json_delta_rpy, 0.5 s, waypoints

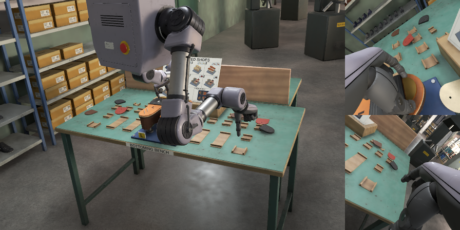R 307 -288 220, 16 0 -99, 97 18 15, 71, tips 16 -12 123, 26 105 125, 5 44 74, -11 40 66, -27 38 59. L 521 409 144, 2 2 -100, 40 -92 -1, 31, tips 15 -12 124, 23 -72 126, 5 -43 68, -12 -41 60, -27 -38 55. Base. Camera -795 -938 837, 66 64 -40, 67 -74 -7

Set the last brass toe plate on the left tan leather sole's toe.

{"right": {"position": {"x": -0.1, "y": 0.0, "z": 0.0}, "thumb": {"thumb_x": 0.1, "thumb_y": 0.0, "thumb_z": 0.0}, "index": {"index_x": 0.0, "index_y": -0.1, "index_z": 0.1}, "middle": {"middle_x": 0.0, "middle_y": 0.0, "middle_z": 0.1}, "ring": {"ring_x": -0.1, "ring_y": 0.0, "ring_z": 0.1}, "little": {"little_x": -0.1, "little_y": -0.2, "little_z": -0.1}}, "left": {"position": {"x": -0.4, "y": -0.3, "z": -1.7}, "grip": 0.36, "thumb": {"thumb_x": -0.3, "thumb_y": 2.5, "thumb_z": 0.0}, "index": {"index_x": 0.1, "index_y": -2.6, "index_z": 0.0}, "middle": {"middle_x": 0.0, "middle_y": 0.0, "middle_z": -0.1}, "ring": {"ring_x": 0.0, "ring_y": 0.0, "ring_z": -0.1}, "little": {"little_x": 0.2, "little_y": -0.1, "little_z": -0.1}}, "base": {"forward": 0.0, "left": 0.1, "turn_left": 0.0}}
